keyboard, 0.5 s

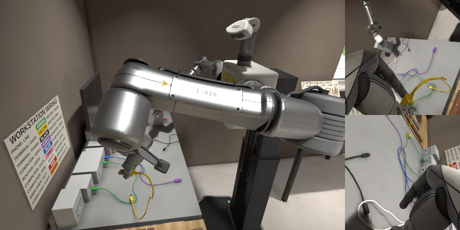R -113 623 1282, -42 91 6, -15 0 -99, 19, tips 15 26 134, 16 76 135, 7 47 80, -11 44 71. L -101 331 386, -36 93 11, -30 0 -95, 5, tips 16 -36 134, 17 -66 136, 7 -49 68, -11 -47 60. Base. Camera 776, 1 42 91, 100 -1 0

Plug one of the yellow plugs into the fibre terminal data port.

L> r7 l1 x5
